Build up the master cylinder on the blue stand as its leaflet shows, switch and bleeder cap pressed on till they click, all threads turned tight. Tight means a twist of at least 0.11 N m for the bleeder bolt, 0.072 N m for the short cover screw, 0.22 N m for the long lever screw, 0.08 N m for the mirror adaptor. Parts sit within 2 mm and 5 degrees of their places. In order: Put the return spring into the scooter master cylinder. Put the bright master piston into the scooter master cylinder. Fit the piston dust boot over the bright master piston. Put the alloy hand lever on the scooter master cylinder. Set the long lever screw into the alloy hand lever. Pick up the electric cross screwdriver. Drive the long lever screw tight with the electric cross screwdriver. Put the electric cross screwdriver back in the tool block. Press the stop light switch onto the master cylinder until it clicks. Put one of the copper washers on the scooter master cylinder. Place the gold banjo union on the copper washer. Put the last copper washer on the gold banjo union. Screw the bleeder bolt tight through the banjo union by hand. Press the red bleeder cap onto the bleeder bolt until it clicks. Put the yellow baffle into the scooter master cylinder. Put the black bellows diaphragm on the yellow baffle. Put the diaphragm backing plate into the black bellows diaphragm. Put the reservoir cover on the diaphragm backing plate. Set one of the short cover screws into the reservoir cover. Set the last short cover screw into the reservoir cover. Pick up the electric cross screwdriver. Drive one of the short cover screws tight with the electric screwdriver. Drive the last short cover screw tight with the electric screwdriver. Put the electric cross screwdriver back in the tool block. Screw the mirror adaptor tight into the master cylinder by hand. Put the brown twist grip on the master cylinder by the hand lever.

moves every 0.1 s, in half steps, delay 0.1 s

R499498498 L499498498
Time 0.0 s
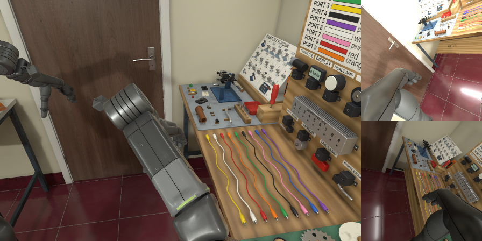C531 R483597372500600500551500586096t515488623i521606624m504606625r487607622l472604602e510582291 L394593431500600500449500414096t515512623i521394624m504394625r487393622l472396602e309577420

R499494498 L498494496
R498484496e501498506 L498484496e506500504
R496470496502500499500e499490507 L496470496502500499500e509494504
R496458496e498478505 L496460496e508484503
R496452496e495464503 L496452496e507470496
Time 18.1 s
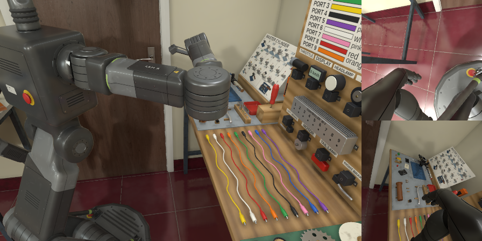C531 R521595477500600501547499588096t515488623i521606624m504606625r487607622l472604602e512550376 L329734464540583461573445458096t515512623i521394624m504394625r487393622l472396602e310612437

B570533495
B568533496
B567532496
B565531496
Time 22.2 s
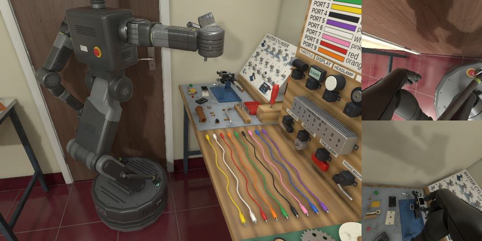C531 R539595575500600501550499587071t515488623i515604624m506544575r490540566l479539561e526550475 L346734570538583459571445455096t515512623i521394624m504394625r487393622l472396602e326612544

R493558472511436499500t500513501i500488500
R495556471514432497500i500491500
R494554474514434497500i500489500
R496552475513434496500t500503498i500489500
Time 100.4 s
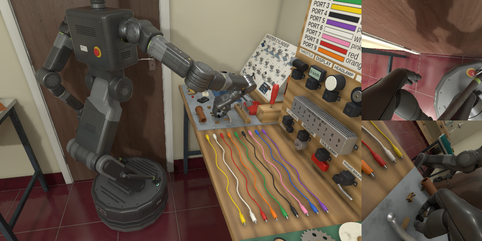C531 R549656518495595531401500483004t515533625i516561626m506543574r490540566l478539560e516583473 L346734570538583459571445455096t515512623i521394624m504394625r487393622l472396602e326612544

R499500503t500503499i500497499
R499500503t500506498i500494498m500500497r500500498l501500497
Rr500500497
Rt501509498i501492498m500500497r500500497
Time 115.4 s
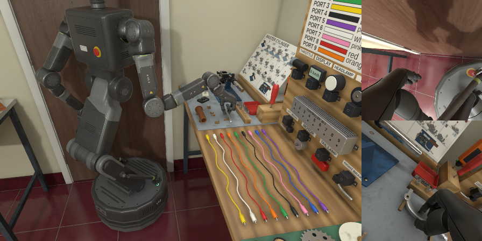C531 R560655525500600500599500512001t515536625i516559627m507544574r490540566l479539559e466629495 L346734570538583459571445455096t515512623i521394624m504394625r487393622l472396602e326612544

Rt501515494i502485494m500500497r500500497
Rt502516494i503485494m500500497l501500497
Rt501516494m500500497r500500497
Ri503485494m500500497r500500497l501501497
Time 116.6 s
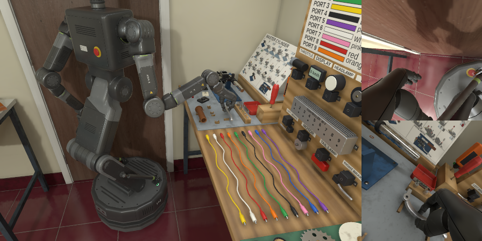C531 R559649526505600500599495511000t515537624i517559625m507544564r491541557l479541552e465629495 L346734570538583459571445455096t515512623i521394624m504394625r487393622l472396602e326612544

R464428576504498460500e470490457
R456430596504500464500m500501499r500501499l500501500e482496482
R455440607504500476500e510502506
R461456614500500496500e535510547
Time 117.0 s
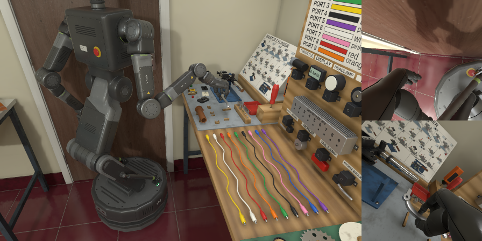C531 R553636541529596503595471511000t515537624i517559625m507545563r490542556l478541551e462628491 L346734570538583460571445455096t515512623i521394624m504394625r487393622l472396602e326612544

R470470614497500513500e554514581
R483490600496500527500
R495504583495500534500
R504512561495500534500
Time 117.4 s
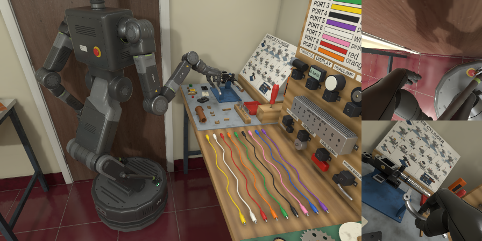C531 R547631561520598501597480511000t515537624i517559625m507545562r490543556l478542551e472630509 L346734570538583459571445455096t515512623i521394624m504394625r487393622l472396602e326612544

R507512541496500529500
R505510520498498519500
R504504507t503515494
hold
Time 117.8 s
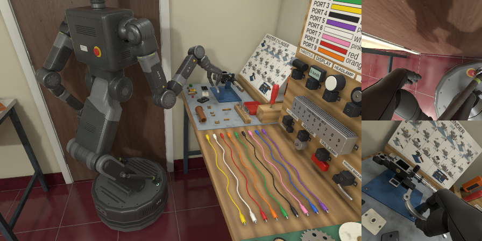C531 R547634568503600499599497512000t515537624i517559625m507545562r490543556l478542551e478629517 L346734570538583459571445455096t515512623i521394624m504394625r487393622l472396602e326612544

hold
hold
hold
R504502503
hold
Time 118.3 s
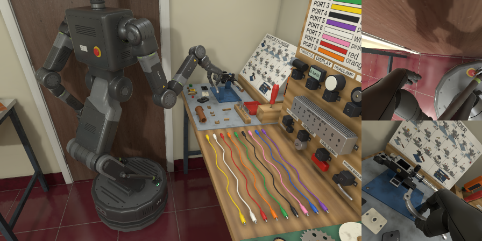C531 R547634568503600499599497512000t516537624i517559625m507545562r490543556l478542551e478629517 L346734570538583459571445455096t515512623i521394624m504394625r487393622l472396602e326612544

R503500501
hold
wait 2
R504502503496500496500
R504502504495498494500
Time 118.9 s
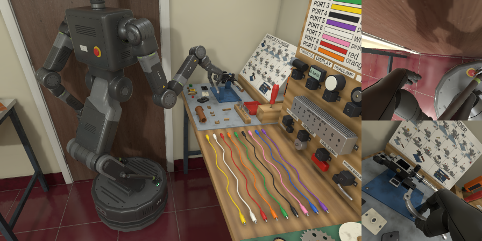C531 R548634568503600499599497512000t516537624i517559625m507545562r490543556l478542551e478629517 L346734570538583459571445455096t515512623i521394624m504394625r487393622l472396602e326612544

R506502504495498494500
R508500503
R507502501
R504504503
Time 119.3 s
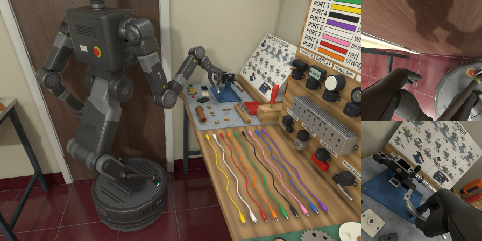C531 R549635568507600496599494513000t516537624i517559625m507545562r490543556l478542551e479629516 L346734570538583459571445455096t515512623i521394624m504394625r487393622l472396602e326612544

hold
R501504502
hold
R501504502
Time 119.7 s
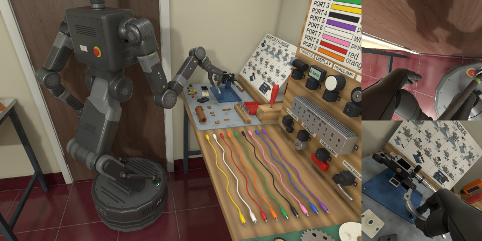C531 R549635568507600496599494513000t516537624i517558625m507545562r490543556l478542551e478629516 L346734570538583459571445455096t515512623i521394624m504394625r487393622l472396602e326612544

hold
R499504503
R501502502t503515495
hold
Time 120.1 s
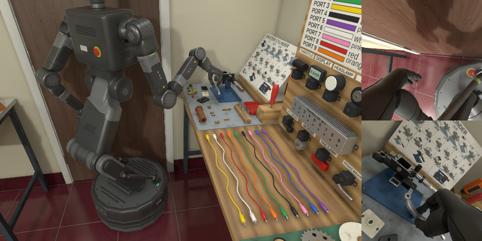C531 R549636568507600496599494513000t516537624i517558625m507545562r490543556l478542551e478629516 L346734570538583459571445455096t515512623i521394624m504394625r487393622l472396602e326612544

R504498503
R504496503
R504494503
R504492503
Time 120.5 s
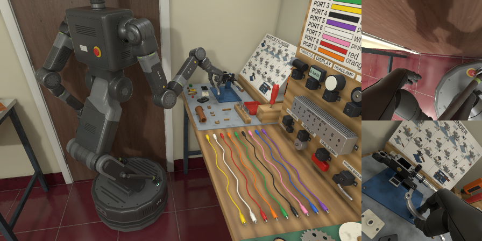C531 R550636568507600496599494513000t517537624i517558625m507545562r490543556l478542551e478629516 L346734570538583459571445455096t515512623i521394624m504394625r487393622l472396602e326612544

hold
hold
hold
R508500503500498500500t502513496i501486495
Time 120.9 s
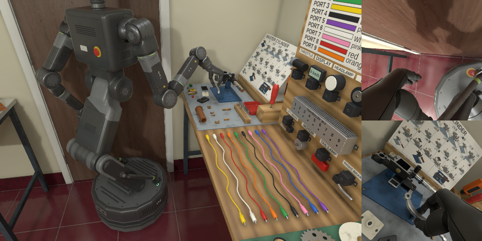C531 R550635568507600496599494513000t517537624i517558625m507545562r490543556l478542551e479629516 L346734570538583459571445455096t515512623i521394624m504394625r487393622l472396602e326612544

R515500504500496500500t501511497i500489496
R521500503500496500500t501509497i500491497
R522498504500496500500t501508498i501493498
R521498505500496500500t501507498i501494498m500500501
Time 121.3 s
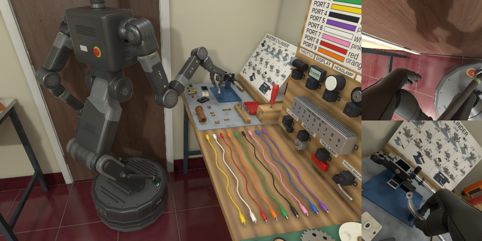C531 R553635569507600497599494515000t517536624i516559625m507545562r490543556l478542551e481628516 L346734570538583459571445455096t515512623i521394624m504394625r487393622l472396602e326612544

R520498504t500506498m500500502r500500501
R518500504t500506498i501494498l501499501
R518500504t500505499m500499502r500499502l501499502
R516500505i501495499m500499502
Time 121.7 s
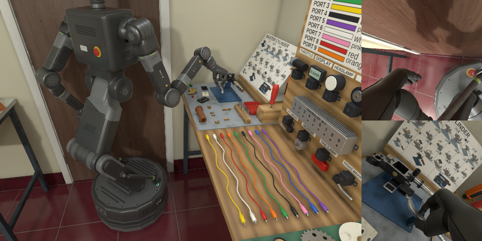C531 R556635569507600497598494516001t517536624i516559625m507545564r490542557l478541552e483627517 L346734570538583459571445455096t515512623i521394624m504394625r487393622l472396602e326612544

R513500504t500505499m500499502r500499502l500500502
hold
Rm500500502
hold
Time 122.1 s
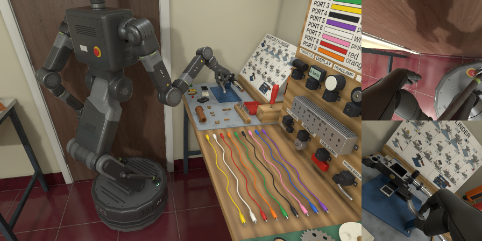C531 R558635570507600497598494516000t517536625i516559626m507544566r490541559l478541554e484627518 L346734570538583459571445455096t515512623i521394624m504394625r487393622l472396602e326612544

Rl501499501
Rr500500501
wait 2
R499500503
Rt499504499
R496500502
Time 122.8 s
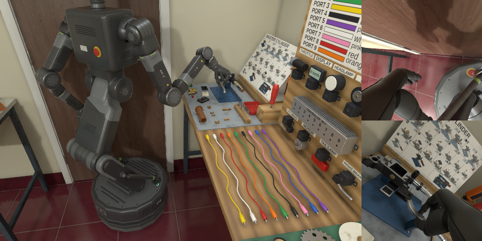C531 R558635570507600497598494516000t516536625i516560626m507544568r490541560l479540555e484627518 L346734570538583459571445455096t515512623i521394624m504394625r487393622l472396602e326612544

hold
hold
hold
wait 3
R502500504
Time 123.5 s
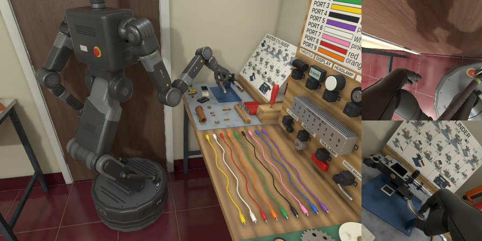C531 R558635570507600497598494516000t516536625i516559626m507544568r490541560l479540555e484627517 L346734570538583459571445455096t515512623i521394624m504394625r487393622l472396602e326612544

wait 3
Rt500502499i500497499
Rt501500500i500499500
Rt500499500i500501500
Rt500498500i500502500
Rt500498500i500503500
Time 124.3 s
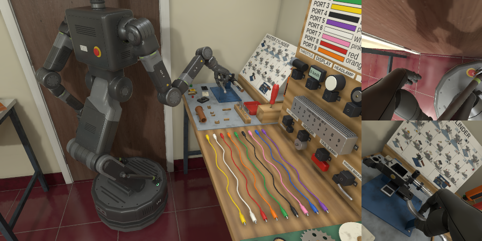C531 R558635570507600497598494516002t516535625i516560626m507544568r490541560l479540555e484627518 L346734570538583459571445455096t515512623i521394624m504394625r487393622l472396602e326612544

Rt500497500i500503500
Rt500495500i500503500m500500502r500500502l500500502
Ri499502500l500499502
Rm500500502r500500502l500499503
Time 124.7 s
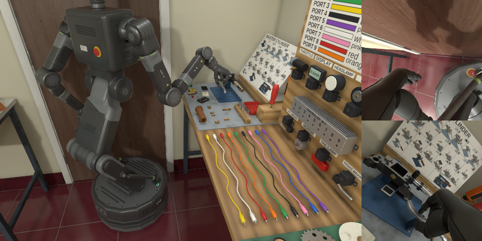C531 R558635570507600497598494516008t516531625i516564626m507544569r490541562l479540556e484627518 L346734570538583459571445455096t515512623i521394624m504394625r487393622l472396602e326612544

Rm499500502r500500502
R501496502m499500502r500500502l500500502
R501486502m500500502r500500502
R501478502m500500502l500500501
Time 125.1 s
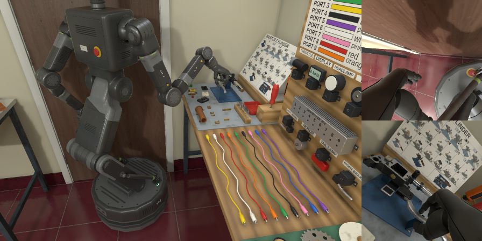C531 R558635570507600497598494516010t516529625i515565626m506544571r490541564l478539559e484627518 L346734570538583459571445455096t515512623i521394624m504394625r487393622l472396602e326612544

R501472502m500500502r500499501
R501478502m500500502r500499501
hold
R499496503m500500501
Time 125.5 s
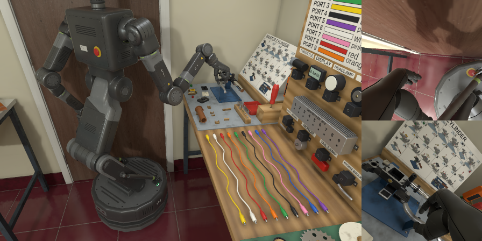C531 R558630570507600497598494516010t516529625i515565626m506543574r490540566l478539559e486626519 L346734570538583459571445455096t515512623i521394624m504394625r487393622l472396602e326612544

hold
hold
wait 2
R503512501504504507500t499502500i500498500
R504524503508508512500
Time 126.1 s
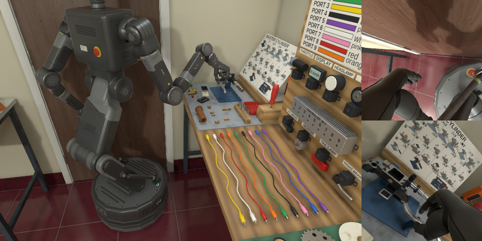C531 R558631570506600497599495516010t515529625i515564626m506543574r490540566l478539559e486626519 L346734570538583459571445455096t515512623i521394624m504394625r487393622l472396602e326612544

R504528503
R503520501503504505500
R501510502
R501502502500500500500
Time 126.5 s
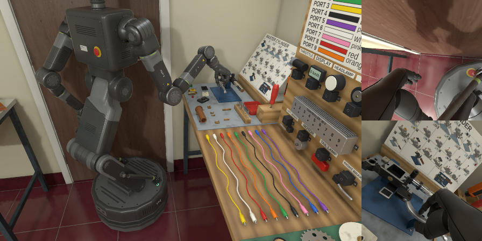C531 R558635570501600500599499512007t515531625i515563626m506543574r490540566l478539559e485627520 L346734570538583459571445455096t515512623i521394624m504394625r487393622l472396602e326612544

hold
hold
hold
Rt500506500i501493500
hold
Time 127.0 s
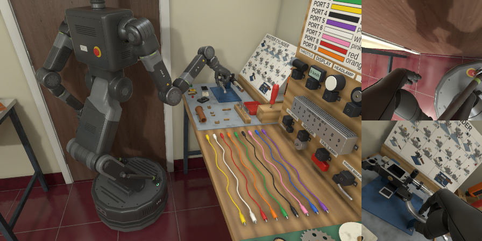C531 R558635570501600500599499513005t515532625i515561626m506543574r490540566l478539559e485627520 L346734570538583459571445455096t515512623i521394624m504394625r487393622l472396602e326612544

Rt500506500i501492500
Rt501502499i501495499
Rt501505498i501493497m500500498r500500498l501500499
Rm500500497r500500497l501501498
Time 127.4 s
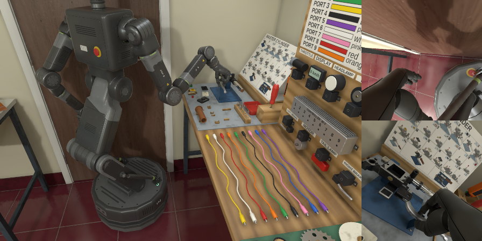C531 R558635570501600500599499513002t515534625i516557626m506544574r490540565l479539559e485627520 L346734570538583459571445455096t515512623i521394624m504394625r487393622l472396602e326612544

Rm500500497l501500497
Rm500500497r500500498l500500498
hold
Ri501495499m500500498r500501498l500501499
hold
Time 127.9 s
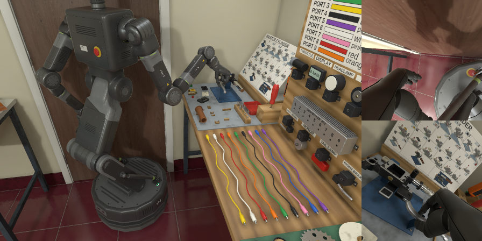C531 R558635570501600500599499513001t515534625i516557626m506544570r490540562l479539556e485627520 L346734570538583459571445455096t515512623i521394624m504394625r487393622l472396602e326612544

hold
hold
R499500503
hold
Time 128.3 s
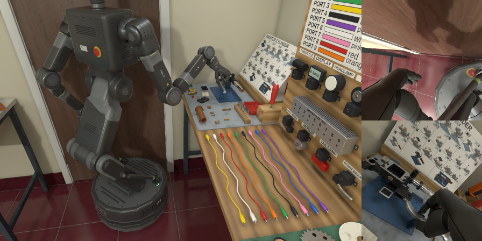C531 R558635570501600500599499513001t515534625i516558626m506544569r490541561l479540556e485627520 L346734570538583459571445455096t515512623i521394624m504394625r487393622l472396602e326612544

hold
R501498502
hold
hold
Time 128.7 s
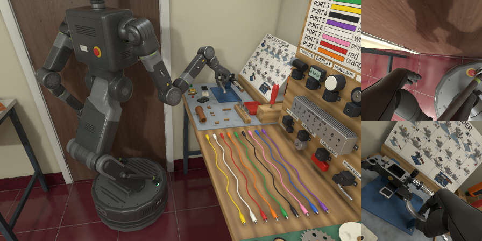C531 R558635570501600500599499513001t515534625i516558626m506544569r490541561l479540556e485627520 L346734570538583459571445455096t515512623i521394624m504394625r487393622l472396602e326612544

R504500503
R505500502
hold
hold
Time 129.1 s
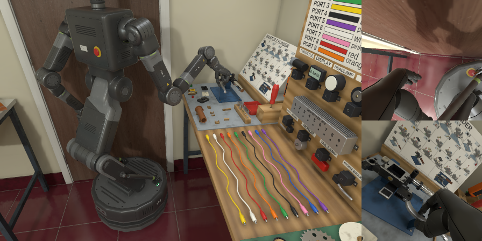C531 R558635570501600500599499513001t515534625i516558626m506544569r490541561l479540556e485627520 L346734570538583459571445455096t515512623i521394624m504394625r487393622l472396602e326612544

hold
Rt500503499i500497499
Rt500499500i500499500
Ri500501500
Rt500499500i500502500
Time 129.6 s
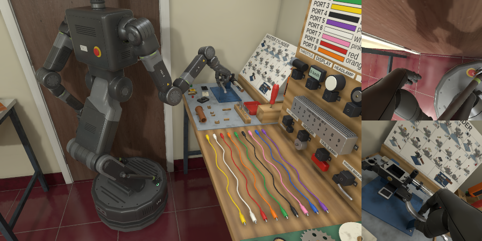C531 R559635570501600500599499513003t515533625i516558626m506544569r490541561l479540556e485627520 L346734570538583459571445455096t515512623i521394624m504394625r487393622l472396602e326612544

Rt500498500i500503500
Rt500497500i500503500
Rt500495500i499506500m500500502r500500502l500500501
Rt500498500i499504499m500499503l500499502
